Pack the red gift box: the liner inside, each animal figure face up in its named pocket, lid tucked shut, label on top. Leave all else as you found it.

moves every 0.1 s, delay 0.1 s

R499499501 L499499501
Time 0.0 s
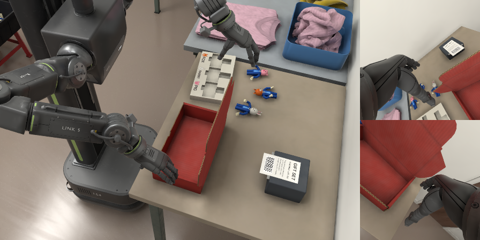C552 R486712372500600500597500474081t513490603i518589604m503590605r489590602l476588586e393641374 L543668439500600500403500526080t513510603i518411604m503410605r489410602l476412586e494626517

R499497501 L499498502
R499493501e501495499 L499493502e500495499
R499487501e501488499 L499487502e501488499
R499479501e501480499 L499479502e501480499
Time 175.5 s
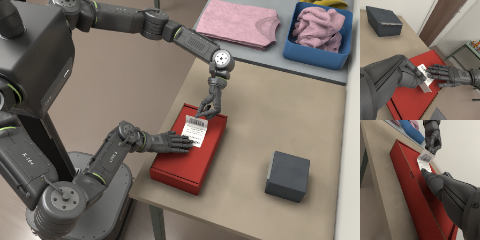C552 R490737403517598505594482530026t547587562i522621581m503631583r485623581l466605570e436673325 L516716425420543458442464573000t508461603i517461604m505463561r492466554l482467549e477684504

Ri501499501r500499500
R499502500m501494506r500499501 Lt502502501i501496501m500500501
Ri500499501r500498502
hold
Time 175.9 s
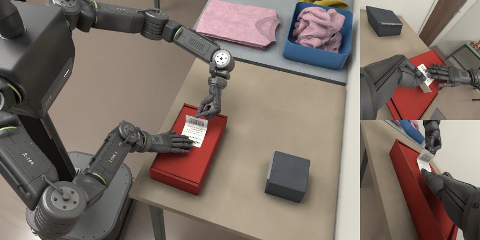C552 R490737403517598505594482530026t547587562i523620581m504630583r485622581l466605570e436673325 L516716425420543458442464573000t508461603i517462604m505463562r492466555l482467550e477684505

hold
Rm501494507
hold
Rm502493507
Rm502493508
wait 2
Rm502492508
Rm502492509
Rm501491509
Ri500500501
Rm501492508
Ri499500500m502491509
Ri500500499r499499502
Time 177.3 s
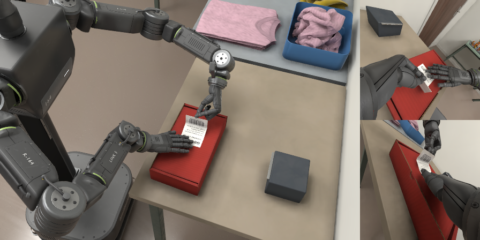C552 R490736403517598506594482530025t547587562i523621582m503630585r485621582l466605570e436674325 L516716425420543458442464573000t508461603i517462604m505463562r492466555l482467550e477684505

hold
Rr500499501
Ri500501498r500497503
Ri500501498m502491509 Li500496501
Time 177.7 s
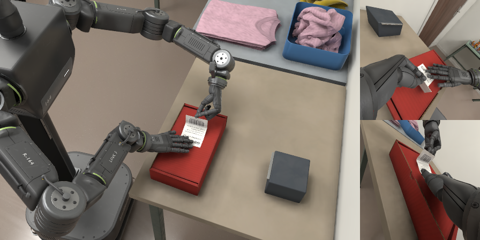C552 R490736403517598506594482530025t547587562i522620583m504629585r485621583l466605570e436674325 L516716425420543458442464573000t508461603i517461604m505463562r492466555l482467550e477684505

Ri500501497r500499500
Ri500501497r500500499
Ri500501497m502491509
Ri500501496
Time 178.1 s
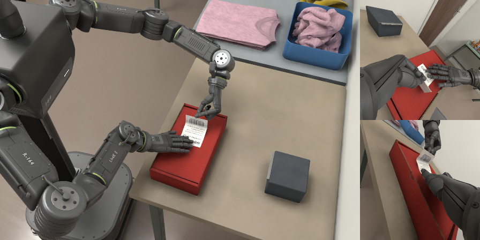C552 R490736403517598506594482530025t547587562i522620583m504629585r485621582l466605570e436674325 L516716425420543458442464573000t508461603i517462604m505463562r492466555l482467550e477684505

Rr500501500
Ri500500498m502490510
Ri500501500
hold
